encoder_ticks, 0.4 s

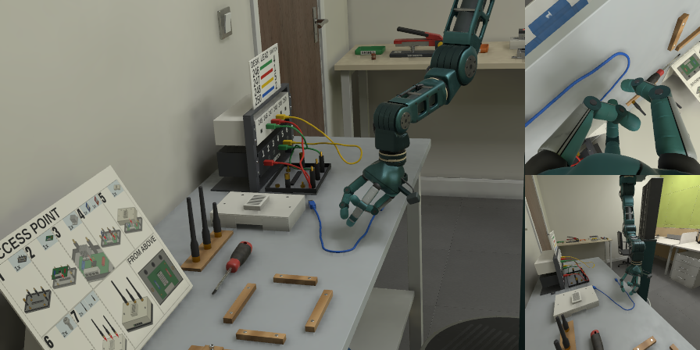R joints -90 27 57 -1 -83 34, 138 522 852, 37 54 -75, 43 62 66, 35, tips 0 30 107, 20 12 152, -20 12 152. Torso joints 790. Base. Camera -857 1804 1556, 66 -67 -34, -73 -68 -8
1027,2352,2697,2041,1106,2437,35,0,30,107,20,12,152,-20,12,152,790,0,0,2048

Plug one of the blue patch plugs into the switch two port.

993,2364,2692,2049,1090,2861,35,0,29,106,21,12,153,-21,12,152,790,0,0,2048
